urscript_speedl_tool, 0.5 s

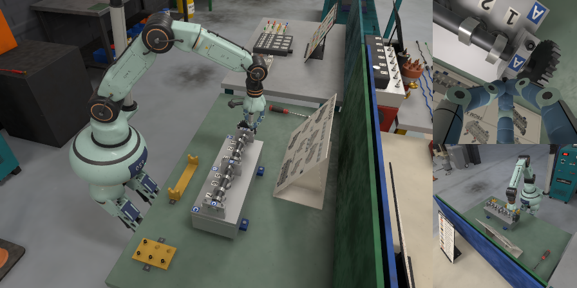R 131 743 954, 0 100 0, 32 0 95, 0, tips 0 -7 146, 7 4 147, -6 4 147. Base. Camera 945, -1 66 75, 100 2 0

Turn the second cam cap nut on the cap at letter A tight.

speedl(in_tool([0.000, 0.000, 0.000, 0.01, 0.01, -2.18]), a=5)
rq_move(255)
set_thumb([0.000, 0.000, 0.000])
set_index([0.000, 0.000, 0.000])
set_middle([0.000, 0.000, 0.000])
set_base([0.000, 0.000, 0.000])
